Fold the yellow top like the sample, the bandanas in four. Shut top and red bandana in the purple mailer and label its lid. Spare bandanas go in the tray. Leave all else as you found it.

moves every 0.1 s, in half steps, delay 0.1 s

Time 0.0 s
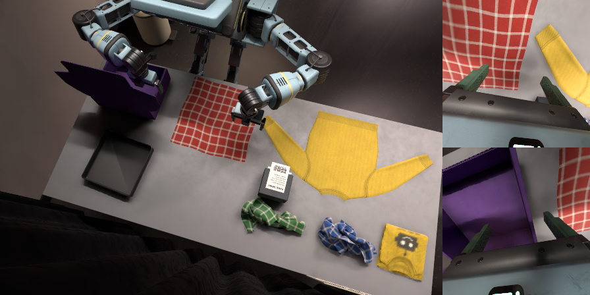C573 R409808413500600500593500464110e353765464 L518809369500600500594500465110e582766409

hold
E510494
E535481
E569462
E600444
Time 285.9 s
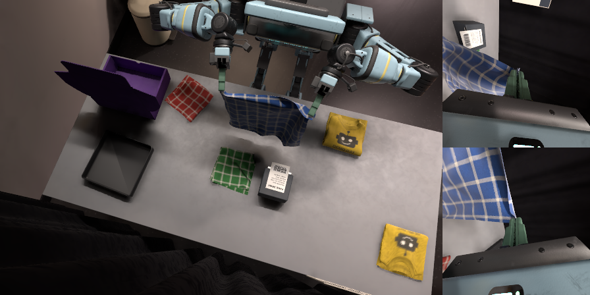C573 R491740373494534406497406466001e434751460 L568746351456534417484406470003e664751387

hold
hold
hold
hold
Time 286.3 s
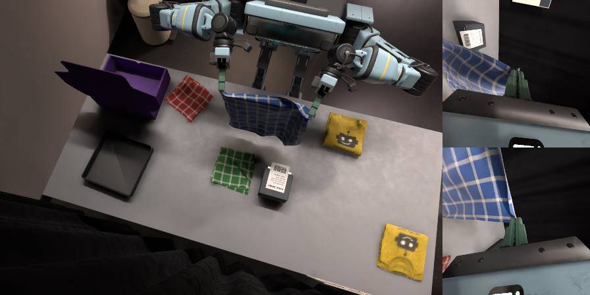C573 R491740373494534406497406466001e434751460 L568746351456534417484406470003e664751387

hold
hold
hold
hold
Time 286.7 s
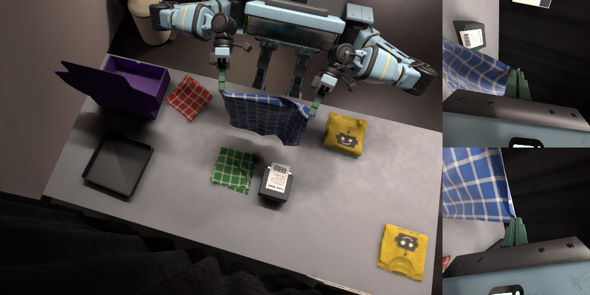C573 R491740373494534406497406466001e434751460 L568746351456534417484406470003e664751387

hold
hold
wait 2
R500502492 L502506491502500499500
R502506485502502501500 L503512482504498499500
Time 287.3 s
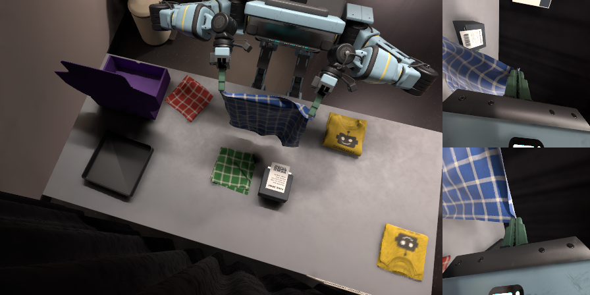C573 R491740373494534406497406466001e434751460 L568746351456534417484406470003e664751387

R503510476506504500500 L507522475505496496500
R505514474508504500500 L509530472505496496500
R506522477508506500500 L511538474508496498500
R508530483510506499500 L511544480509494495500
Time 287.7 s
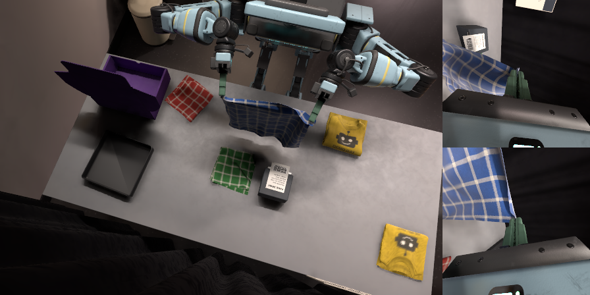C573 R492742368492538408496407462001e436751456 L569750346458538417483407466003e664753386

R509540495515508500500 L511550495513494494500
R509548510516508499500 L511554509517492493500
R511546524518508497500 L513548523518492491500
R510538535520506496500 L513538536516494491500e499490502
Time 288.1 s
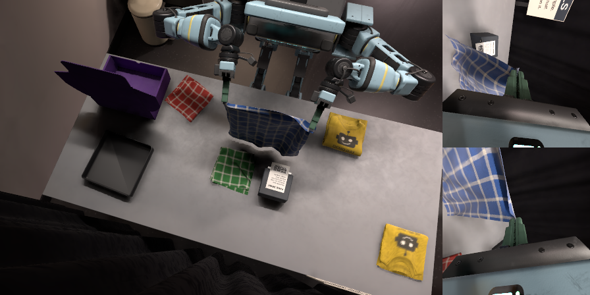C573 R494750367487547413493412454001e439750452 L571761344464547419481412457003e665757385

R513530546520506496500 L514530548517494493500
R516526556520506498500e506482505 L518526553519494492500
R514526554520506498500e507482504 L516524554519494492500
R513528550520506496500e505488503 L515528550519494492500
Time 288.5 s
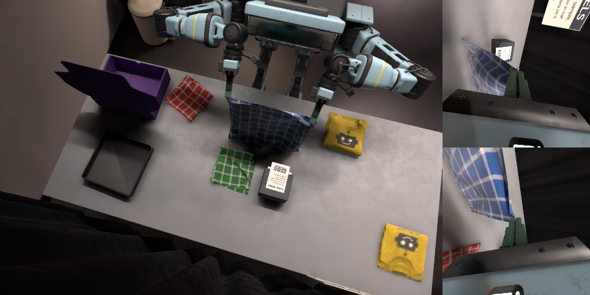C573 R497757376485559421489419442001e439749452 L574768354470559425479419445003e664755385

R511534545522506496500 L513534544522494491500
R512538540524506495500 L514538540524496491500
R511542538525506493500 L513542536524496491500
R511544536527506492500 L510544535524494491500
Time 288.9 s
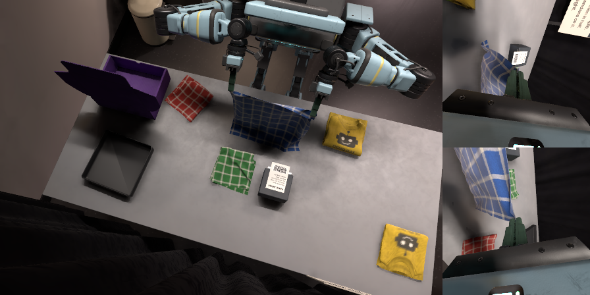C573 R500764386484571432483430431001e440747452 L577775364477572434477430432003e663754385

R509544537526504495500 L508544535525494493500
R508546535526504495500 L510544535525496493500
R510544535526504495500 L512544534524496491500e497504497
R510542535525504493500 L510544535524498491500
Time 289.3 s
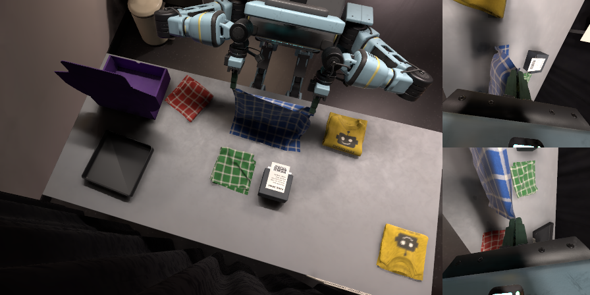C573 R502774394485583447478445420001e441749450 L579785371484584447476445420003e661755384

R510542535525502493500 L510540533525500493500
R508542535525500493500 L510540533525500493500
R510540535526500495500e495510497 L511540532525500493500
R510540535525500493500e496510499 L510540533525500493500
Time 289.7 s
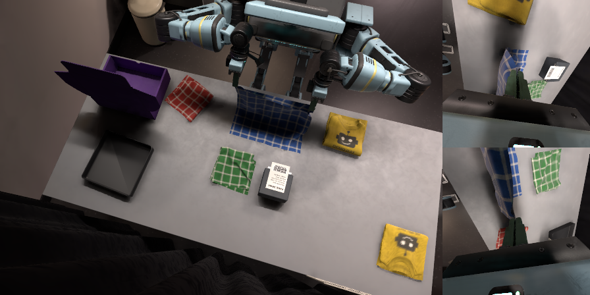C573 R504783402489592463474461411001e440752448 L582794378489592463474462411003e661758383

R510538533525500493500 L510538533525500493500
R509538531525500493500 L509538531523500493500
R508532527521500494500 L508534527519500494500
R507526523517500495500 L506528521517500495500
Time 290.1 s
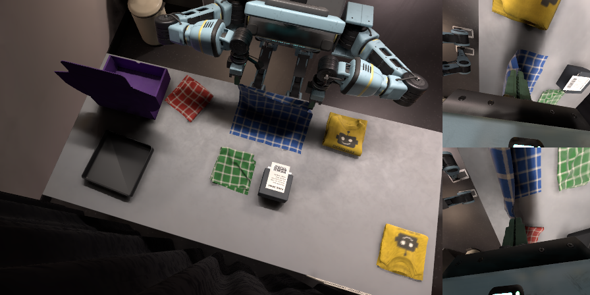C573 R506792409494598480473480406001e440755448 L584802385494598481472480406003e661762382

R503520518513500496500 L505520517513500496500
R501514512510500497500 L503514512510500497500
R502508506506500498500
L501502502502500499500
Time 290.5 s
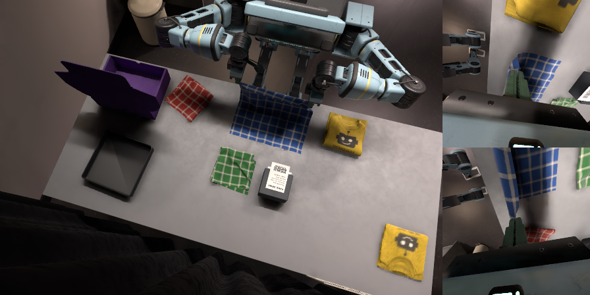C573 R507796412497599490472490404001e439757447 L585807389497600491472490404003e661765381

L500500500
hold
hold
R499500496502500499500 L501500496502500499500
R497504490504500499500 L500502492504500499500
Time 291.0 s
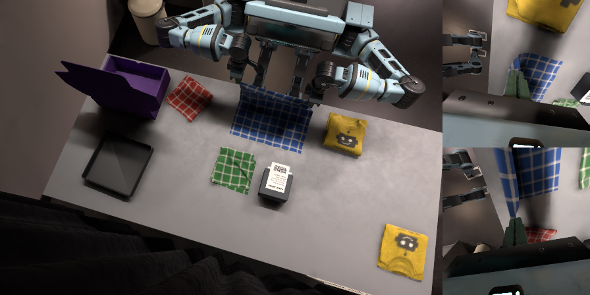C573 R507797413498600491472491404001e439758447 L585807389498600492472491404003e661765381

R497508484508500500500 L498506486506500498500
R496510478510500499500 L497508482508500498500
R495512470512500497500 L495510476512500497500
R494516464513500496500 L494512473513500496500
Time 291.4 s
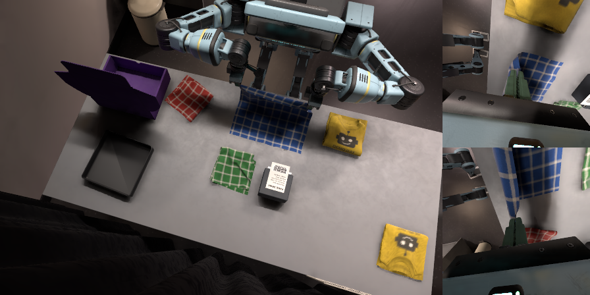C573 R507798410499600496472496404001e440759445 L584808387499600496472496404003e660766380

R493518462515500496500 L495514470515500496500
R493520462515500496500 L495514468517500495500
R491522463515500496500 L495514468515500496500e486504494
R493522462515500496500 L495514470515500496500
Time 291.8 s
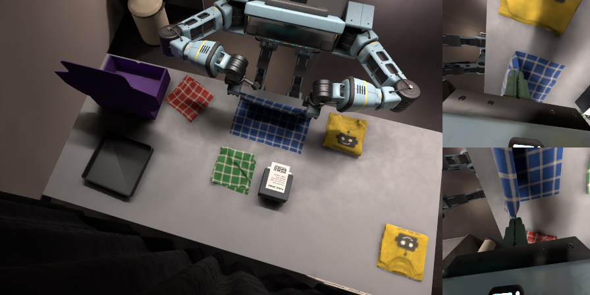C573 R505802402502600508472508404001e442763440 L583811380502600508472508404003e658769379

R493522462515500496500e517508478 L495514470513500496500
R493524462514500498500e517510478 L495518470513500496500
R494524464512500499500e517512478 L495518470512500497500
R494526464510500497500 L493518471510500497500
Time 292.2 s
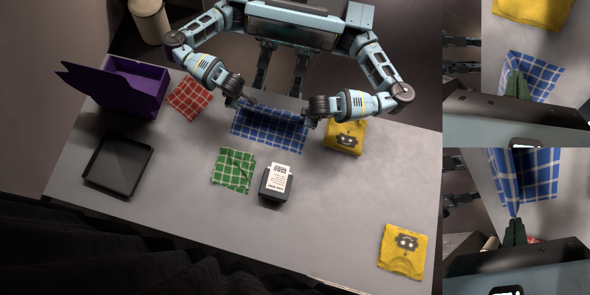C573 R504807393505598519472520406001e446766435 L582814374505598519472519406003e654771377

R494526464510500497500 L495518470510500497500
R492528467510500497500e521500479 L495518470510500497500
R492528465510500497500e523496479 L496518472510500497500
R494528464510500497500e526506476 L496520472510500497500
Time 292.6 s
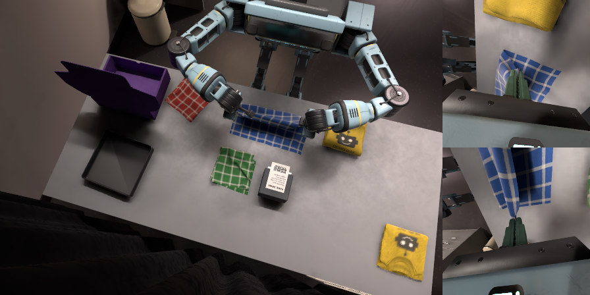C573 R502812386507596527473528408001e450768431 L581818367507596526473527408003e650774376

R494532466510500497500 L497522474511500495500
R492528467510500497500 L494518473510500497500e476496495
R494530473510500497500 L495520476510500497500e476492495
R495524476508500498500 L498514480508500498500
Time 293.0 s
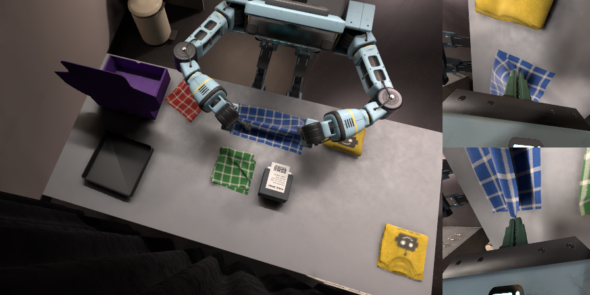C573 R501819379510593534474536410001e456771425 L580823361510593534474536410003e644775375

R497520482506500498500 L497512484506500498500
R498516486504500499500 L499512488
R498508492 L498506494502500499500
L499502498
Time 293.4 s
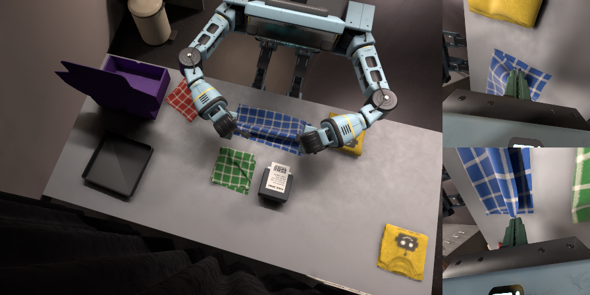C573 R500823374511591539474541412001e460774422 L580826358511592538474540412003e641776374

R500500500
hold
hold
hold
L502504499500500500511
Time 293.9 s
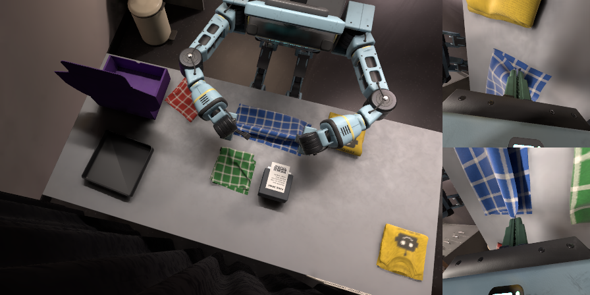C573 R500824374511591539474540412001e460774422 L580826357511591539474541412003e640776374

L503506497500500500527
L505506494496500501500
L508502493490502503517
L514494492487504504500
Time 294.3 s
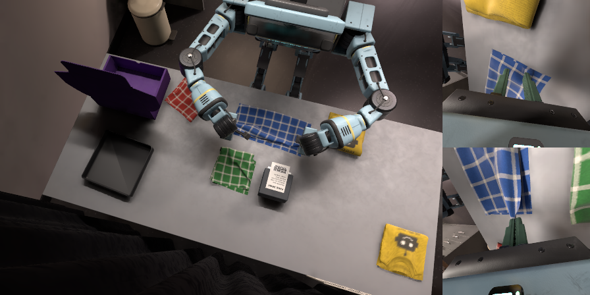C573 R500824374511591539474540412001e460774422 L580827357511592538474540412030e641776374

L516486491487504506508
L516484489487502506500
L514486492491502505500
L509490495494502502500
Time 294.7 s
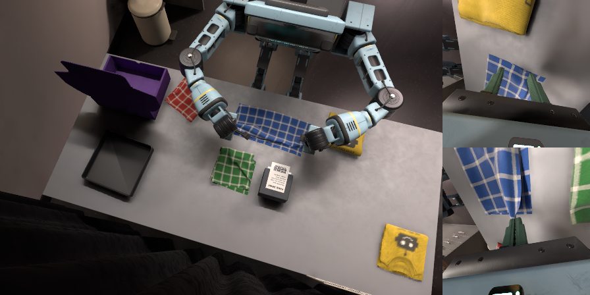C573 R500824374511591539474540412001e460774422 L584825355508595529471530409050e647775375

hold
hold
hold
L498502501500504500500
L498502501501510502500
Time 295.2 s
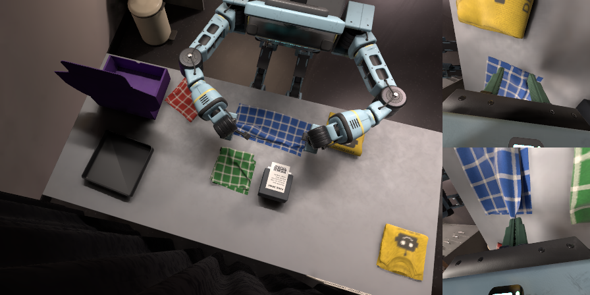C573 R500824374511591539474540412001e460774422 L585824354508596526470527409050e648774375

L496500501499516504500
L496500501497520505497
L495500504497526505500
L493500504498532507500e496494499
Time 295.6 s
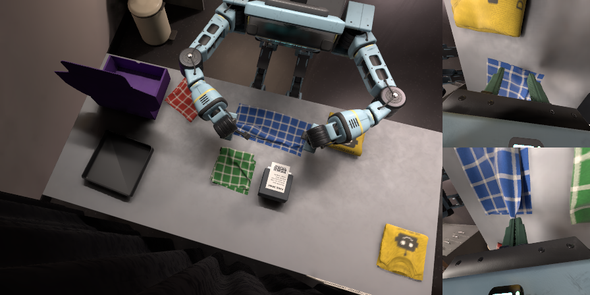C573 R500824374511591539474540412001e460774422 L584824354508597525459526412047e648774375

L492500502496534507500
L494502502496534507500
L493502504496534507500
L493502504496534507500
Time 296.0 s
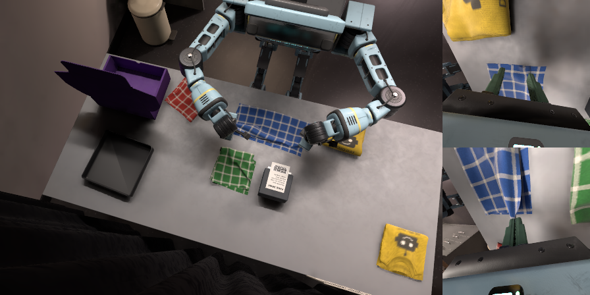C573 R500824374511591539474540412001e460774422 L583824355509598520438521425047e647774375

L493502504496534507500
L494502502498534509497
L494500502498534509500
L493502504496534507500e507496502
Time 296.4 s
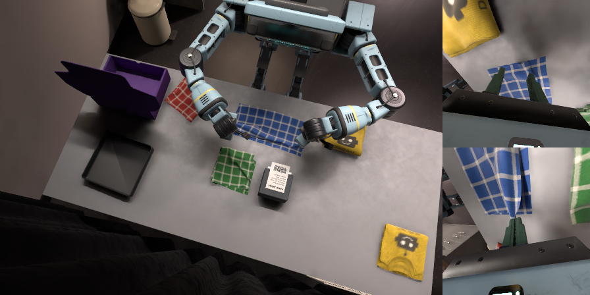C573 R500824374511591539474540412001e460774422 L581824356508598515419515443044e648775375

L493504504496534507500
L493502504496534507500
L493502504496534507500
L493504504496534507497
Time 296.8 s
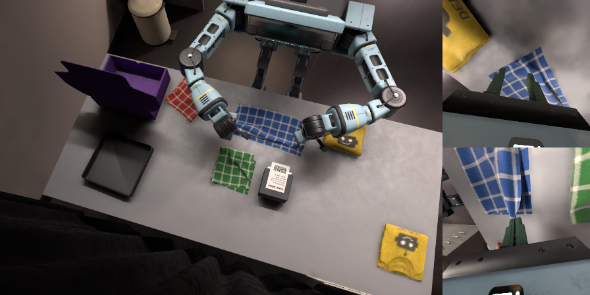C573 R500824374511591539474540412001e460774422 L580825357506599511407509465044e649775376

L495504504498534507500
L495504504498534507500
L492508502495534506500
L493514504495534504500
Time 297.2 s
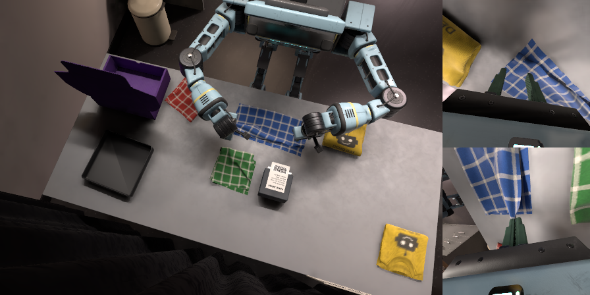C573 R500824374511591539474540412001e460774422 L578825357503600507401504490041e650776376

L493522504495534504500e504506501
L495526504495534504500e504506501
L497524503495530504500
L497522503497524503500
